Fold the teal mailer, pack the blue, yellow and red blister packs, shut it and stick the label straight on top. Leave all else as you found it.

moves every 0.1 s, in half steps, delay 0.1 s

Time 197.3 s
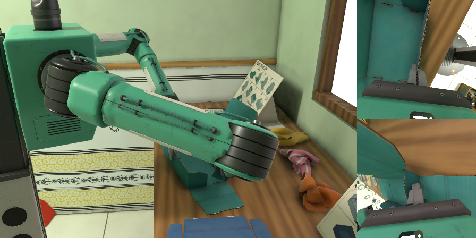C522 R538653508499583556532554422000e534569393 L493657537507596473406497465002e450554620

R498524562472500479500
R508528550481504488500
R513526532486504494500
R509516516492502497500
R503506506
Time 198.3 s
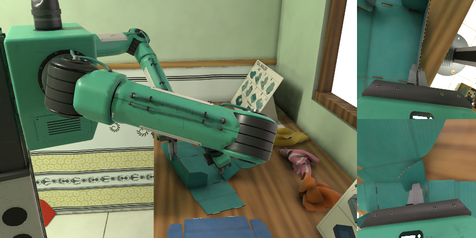C522 R536655513522588541544529415000e537571406 L493657537507596473406497465002e450554620

R457458455480520456500
R458464487477522455530
R464472506484518463500
R476484509492512474500
R487494504496506487500
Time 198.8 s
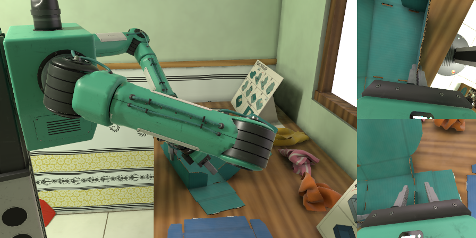C522 R527644502557578526538504407044e536575409 L493657537507596473406497465002e451554620

R496498501
hold
hold
hold
R522506509489500527500
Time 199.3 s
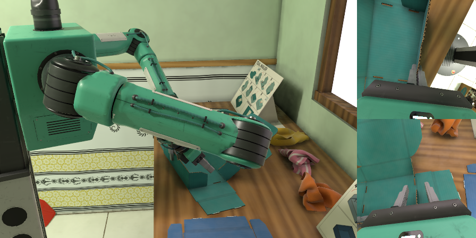C522 R525644503562575523535500406044e537577414 L493657537507596473406497465002e451554620

R545510518479500556497
R557508523474502569500
R556506524475502573497
R549516526475502573500
R539530524477500569497
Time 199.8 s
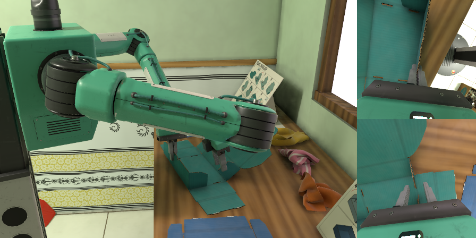C522 R538646508515599505535499406038e539568415 L493657537507596473406497465002e451554620

R521540516483500555500
R507544507488500536497
R498530504494500517500
R497510503498500504497
R497500500500500500500
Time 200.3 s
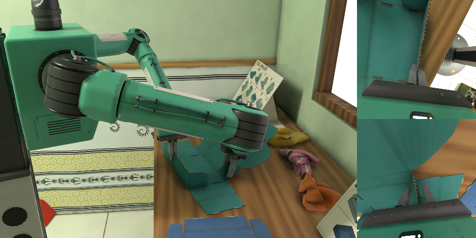C522 R543656511479597492535500406029e538574428 L493657537507596473406497465002e451554620

R499500499500500500497
hold
R499498501500500500497
hold
R499498499500500500497
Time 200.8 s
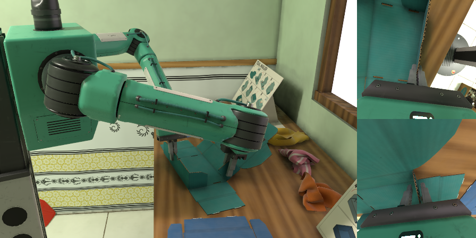C522 R543656511479597492535500406023e538574429 L493657537507596473406497465002e451554620

hold
R499500499500500500497
hold
R500498500500500500497
R500498500
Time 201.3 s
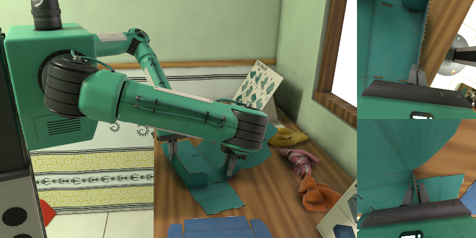C522 R543656511479597492535500406014e538575429 L493657537507596473406497465002e451554620

R497498500500500500497
R497500500
R499500499500500500497
hold
R500498500500500500497
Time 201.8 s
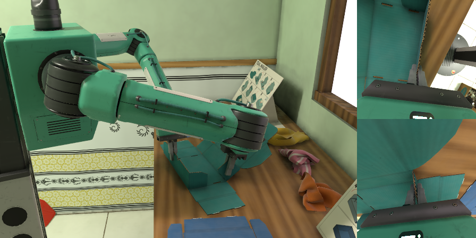C522 R543656511479597492535500406007e538575429 L493657537507596473406497465002e451554620

hold
R499498501500500497500
R494498500505500487500
R490500498509500478500
R489500497514500468500 L496508498
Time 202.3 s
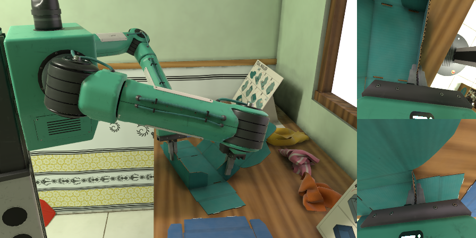C522 R542656511485599494535499406003e538574428 L493657537507596473406497465002e451554620

R487502495515500461500
R487504495515500455500
R486506494517500454500
R486508494517498451500e493520481
R485512492518498450500
